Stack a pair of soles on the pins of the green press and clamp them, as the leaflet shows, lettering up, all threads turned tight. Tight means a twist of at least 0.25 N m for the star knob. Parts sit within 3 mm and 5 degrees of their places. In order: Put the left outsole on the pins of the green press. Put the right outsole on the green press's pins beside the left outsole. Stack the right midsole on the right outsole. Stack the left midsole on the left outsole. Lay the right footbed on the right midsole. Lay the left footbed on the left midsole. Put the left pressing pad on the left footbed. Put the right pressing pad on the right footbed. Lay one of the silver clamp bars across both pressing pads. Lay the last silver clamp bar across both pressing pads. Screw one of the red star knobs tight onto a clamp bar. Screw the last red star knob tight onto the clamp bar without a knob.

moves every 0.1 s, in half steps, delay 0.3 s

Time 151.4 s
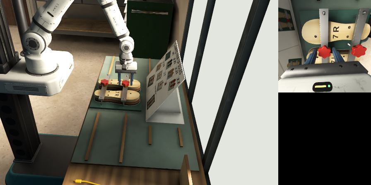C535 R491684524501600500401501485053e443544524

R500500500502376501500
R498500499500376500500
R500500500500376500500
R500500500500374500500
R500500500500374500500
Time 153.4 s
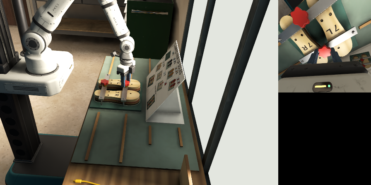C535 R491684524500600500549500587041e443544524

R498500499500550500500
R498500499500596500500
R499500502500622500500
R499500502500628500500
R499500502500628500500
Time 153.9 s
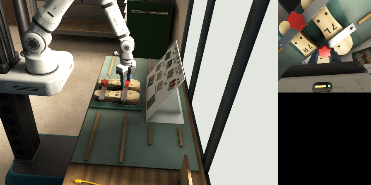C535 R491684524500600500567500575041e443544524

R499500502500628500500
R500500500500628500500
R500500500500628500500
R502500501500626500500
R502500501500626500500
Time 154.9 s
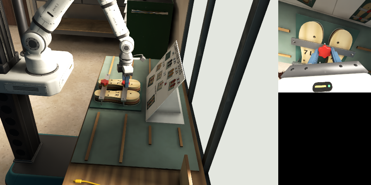C535 R491684524500600500518500402041e443544524

R501500498500626500500
R501500498498626499500
R501500498499628502500
R501500498500628500500
R501500498499628502500
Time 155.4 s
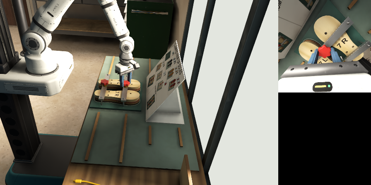C535 R491684524500600500420501440041e443544524

R500500497499628502500
R500500497499628502500
R500500497499626502500
R500500497499618502512
R498500499499578502500
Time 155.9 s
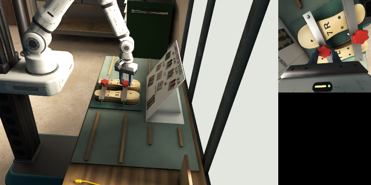C535 R491684524501600500412501547041e444544524

hold
R498500499499506502500
hold
hold
R500500500500490500500
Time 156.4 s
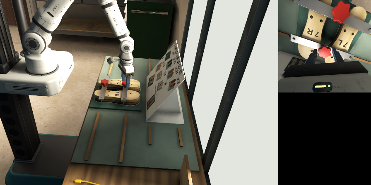C535 R491684524500600500461500592053e444544524

R500500500500450500500
R500500500500404500500
R500500500500378500500
R500500500502374501500
R498500499502374501500
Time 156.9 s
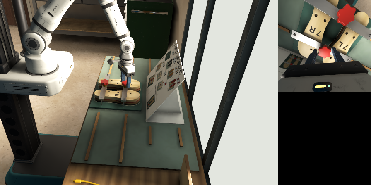C535 R491684524500600499442501581053e444545524

R498500499500372500500
R500498500500372500500
R500498500500372500500
R500500500500372500500
R500500500500372500500
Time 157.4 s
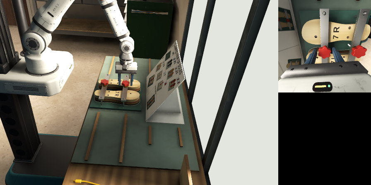C535 R491684524500600500401500483053e444545524

R500500500500372500500
R500500500500374500500
R500500500500374500500
R500498500499372502500
R500498500499372502500
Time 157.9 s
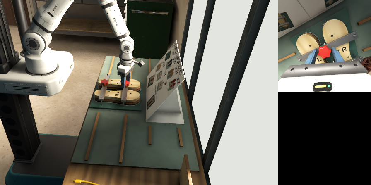C535 R491684524501600500472500404053e444544524

R500500500500372500500
R500500500502372501500
R498500499500372500500
R500500500500374500500
R499500502500374500500
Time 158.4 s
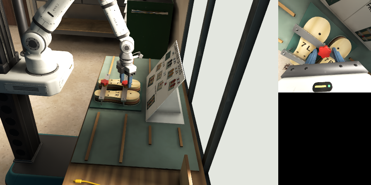C535 R491684524501600500574499433053e444544524

R500500500500372500500
R500500500500372500500
R500498500500372500500
R500498500500382500500
R500500500500422500500
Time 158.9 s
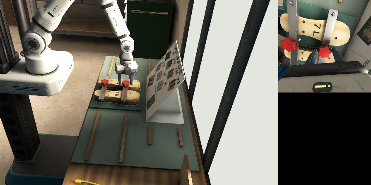C535 R491684524500600500593500538053e444545524

R500500500500468500500
hold
hold
R498500499500520500500
R498500499500536500476
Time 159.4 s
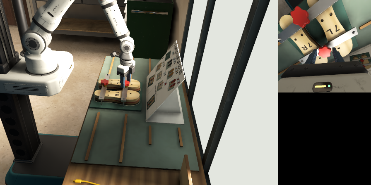C535 R491684524500600500548500588053e444545524

R500500500500530500500
hold
hold
hold
hold
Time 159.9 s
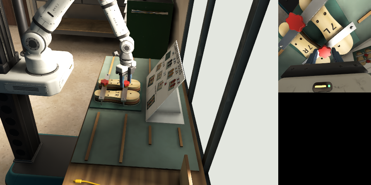C535 R491684524500600500563500578045e444545524

R500500500500508500500
R500500500500548500500
R500500500500592500500
R500500500500618500500
R500500500500624500500
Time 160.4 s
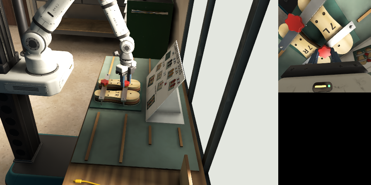C535 R491684524500600500566500575040e444545524

R500500500500624500500
R500500500500624500500
R500500500500624500500
R500500500500624500500
R500500500500624500500
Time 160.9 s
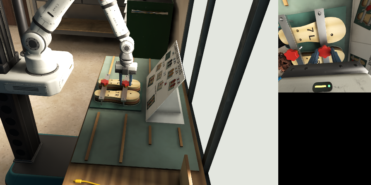C535 R491684524500600500598500482040e444545524

R502500501500624500500
R502500501500624500500
R502500501500622500500
R501500498500622500500
R501500498499624502500
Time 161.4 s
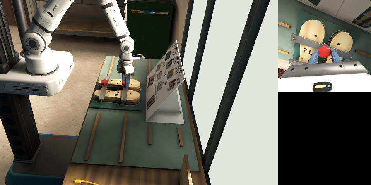C535 R491684524500600500530500404040e444545524

R501500498499624502500
R501500498499624502500
R501500498499624502500
R501500498499624502500
R501500498499624502500
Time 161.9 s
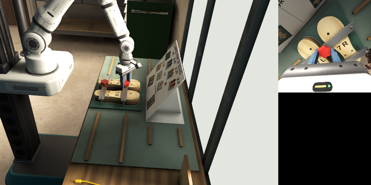C535 R491684524501600500430501429040e444545524

R500500497499624502500
R500500497499624502500
R500500497499624502500
R500500497500624500500
R498500499500616500513
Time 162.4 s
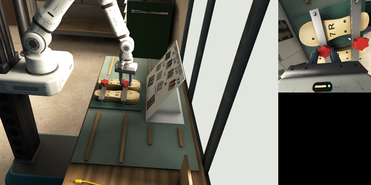C535 R491685524501600500404501529040e444545524

R498500499500574500500
R498500499500530500500
hold
R500500500500492500500
R500500500500450500500
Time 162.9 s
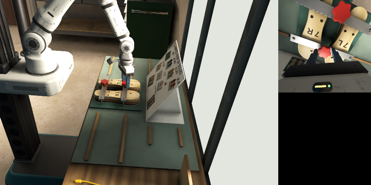C535 R491685524501600500461501592051e444545524

R500498500500404500500
R500498500499378502500
R500500500499374502500
R500500500502372501500
R500500500502372501500
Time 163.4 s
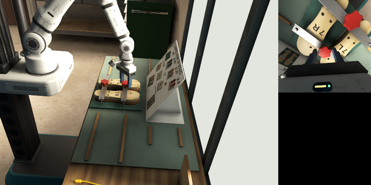C535 R491684524501600500426501567053e444545524

R500500500500372500500
R499500502500372500500
R498500499500372500500
R498498499500374500500
R500500500500374500500
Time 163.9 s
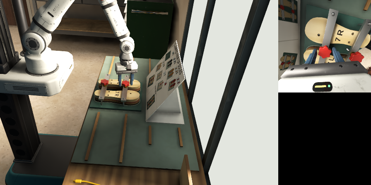C535 R491685524500600499407500463053e444545524

R502500501500372500500
R500500500500372500500
R500498500499372502500
R500498500499372502500
R500500500500372500500
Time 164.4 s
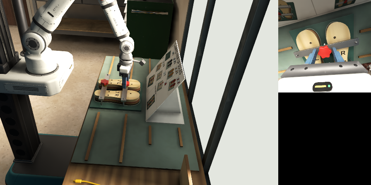C535 R491685524501600500493500400053e444545524

R498500499502374501500
R498500499500374500500
R500500500500372500500
R500500500500372500500
R500500500500372500500
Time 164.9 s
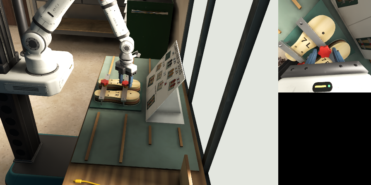C535 R491684524500600500587500450053e444545524

R500500500500372500500
R500500500500372500500
R500498500500382500476
R500500500500422500500
hold
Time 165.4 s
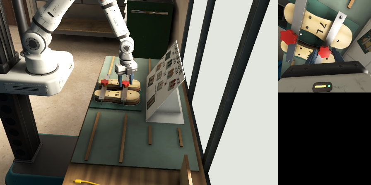C535 R491685524500600500582500557053e444545524

R500500500
hold
hold
R500500500500508500500
R500500500500548500500
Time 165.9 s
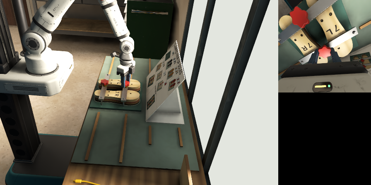C535 R491685524500600500549500587040e444545524

R500500500500594500500
R500500500500620500500
R500500500500626500500
R500500500500626500500
R500500500500626500500
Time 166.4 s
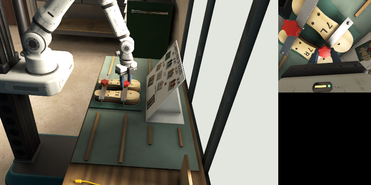C535 R491685524500600500581500559040e444545524

R500500500500626500500
R500500500500626500500
R500500500500626500500
R500500500500626500500
R500500500500626500500
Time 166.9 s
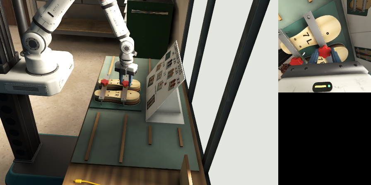C535 R491685524500600500593500464040e444545524

R500500500500624500500
R500500500500624500500
R500500500500626500500
R501500498499626502500
R501500498499626502500
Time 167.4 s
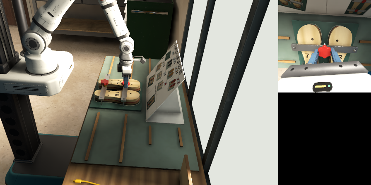C535 R491685524500600500510500401040e444545524

R501500498499626502500
R501500498498626499500
R501500498497626500500
R501500498499626502500
R501500498499626502500
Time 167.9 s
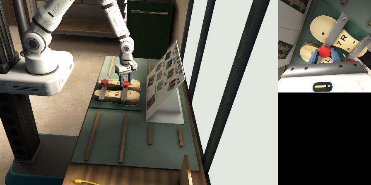C535 R491685524500600500410501455040e444545524

R501500498499624502500
R498500499499624502500
R498500499499618502500
R500500500500580500500
R500500500500538500500
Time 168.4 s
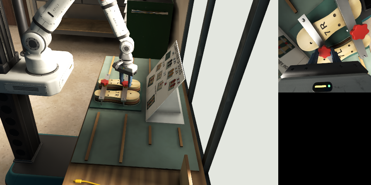C535 R491685524501600500419501559040e444545524

hold
hold
R500500500500510500515
hold
hold
